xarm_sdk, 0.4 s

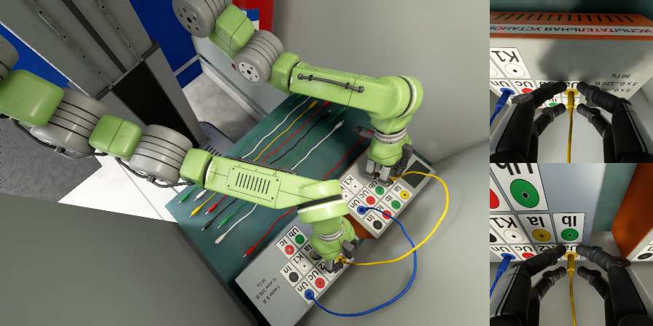R 713 -7 127, 51 -7 -86, 12 99 -1, 12, tips 18 -14 147, 18 14 146, -18 16 147, -18 -16 147. L 698 245 126, 50 -6 -86, 12 99 0, 13, tips 18 14 147, 18 -14 146, -18 -16 146, -18 16 147. Base. Camera 543 -99 746, -24 19 -95, 76 65 -6
right.set_servo_cartesian([713.4, -6.9, 126.6, -179.4, 31.2, 173.5])
right.set_gripper_position(84)
right.move_thumb(18.4, -14.3, 146.9)
right.move_index(18.4, 14.1, 146.4)
right.move_middle(-18.4, 16.1, 146.7)
right.move_ring(-18.4, -15.6, 146.8)
left.set_servo_cartesian([697.8, 245.0, 126.4, 179.9, 30.1, 173.1])
left.set_gripper_position(87)
left.move_thumb(18.4, 14.5, 146.7)
left.move_index(18.4, -14.4, 146.4)
left.move_middle(-18.4, -15.7, 146.5)
left.move_ring(-18.4, 16.2, 147.0)
base.move(0.0, 0.0, 0.0)

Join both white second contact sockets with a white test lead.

right.set_servo_cartesian([710.0, -8.5, 195.1, -176.4, 28.9, 179.4])
right.set_gripper_position(92)
right.move_thumb(18.4, -14.3, 147.0)
right.move_index(18.4, 14.6, 146.5)
right.move_middle(-18.4, 15.9, 146.6)
right.move_ring(-18.4, -14.8, 146.8)
left.set_servo_cartesian([694.5, 246.6, 194.7, 176.9, 27.9, 167.3])
left.set_gripper_position(90)
left.move_thumb(18.4, 14.4, 146.7)
left.move_index(18.4, -14.8, 146.5)
left.move_middle(-18.4, -15.0, 146.4)
left.move_ring(-18.4, 14.9, 146.6)
